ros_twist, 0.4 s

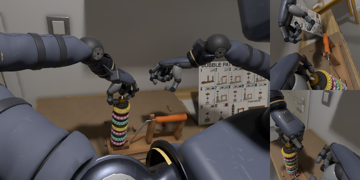R 443 -40 286, -22 39 -89, 87 50 0, 18, tips 17 23 107, 17 70 108, 6 43 74, -10 41 65, -21 39 60. L 445 91 245, -1 0 -100, -27 96 1, 18, tips 17 -24 106, 17 -70 107, 7 -43 74, -10 -40 66, -22 -39 59. Base. Camera -45 266 670, 74 -33 -58, -33 -94 11

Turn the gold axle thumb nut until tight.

right_twist: {linear: {x: 0.000, y: 0.000, z: 0.000}, angular: {x: 0.00, y: 0.00, z: 0.00}}
right_gripper: {position: 0.018}
right_thumb: {thumb_x: 0.000, thumb_y: 0.000, thumb_z: 0.000}
right_index: {index_x: 0.000, index_y: 0.000, index_z: 0.000}
right_middle: {middle_x: 0.000, middle_y: 0.000, middle_z: 0.000}
right_ring: {ring_x: 0.000, ring_y: 0.000, ring_z: 0.000}
right_little: {little_x: 0.000, little_y: 0.000, little_z: 0.000}
left_twist: {linear: {x: 0.001, y: 0.003, z: 0.000}, angular: {x: 0.01, y: -0.01, z: 1.12}}
left_gripper: {position: 0.018}
left_thumb: {thumb_x: 0.000, thumb_y: 0.000, thumb_z: 0.000}
left_index: {index_x: 0.000, index_y: 0.000, index_z: 0.000}
left_middle: {middle_x: 0.000, middle_y: 0.000, middle_z: 0.000}
left_ring: {ring_x: 0.000, ring_y: 0.000, ring_z: 0.000}
left_little: {little_x: 0.000, little_y: 0.000, little_z: 0.000}
cmd_vel: {linear: {x: 0.000, y: 0.000}, angular: {z: 0.000}}
